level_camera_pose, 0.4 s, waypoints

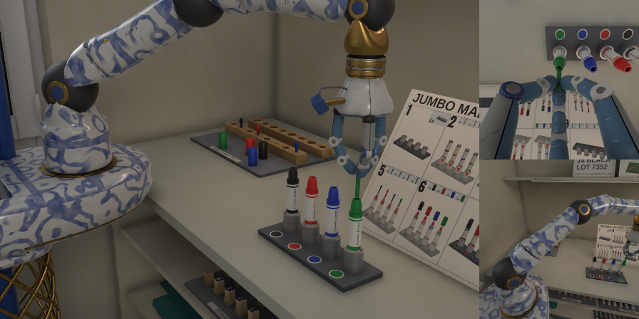R 190 325 856, 0 100 -2, -4 2 100, 4, tips 0 -12 146, 9 5 146, -8 4 146. Base. Camera 522, 0 34 94, 100 1 0
R548581464500600498496502600004t500500500i500500500m500500500 B500500500

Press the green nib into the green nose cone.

R548586464500600498496502600006t500516491i481486486m520489486
